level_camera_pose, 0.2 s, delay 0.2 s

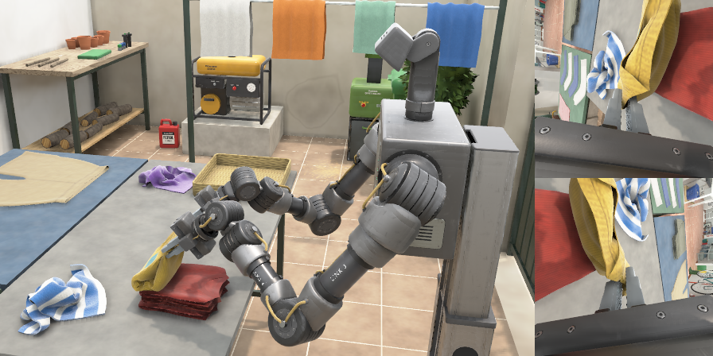R -215 728 1459, -78 63 0, -62 -77 11, 8. L -247 731 1315, -73 63 27, 63 77 -11, 8. Base. Camera 923, 1 37 93, 100 -1 0
R446682615422563500438423511008 L438683579427563527563577489008 B500500500

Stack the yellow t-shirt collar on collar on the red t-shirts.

R452688614418558500443419511007 L445688578423558527558581490008
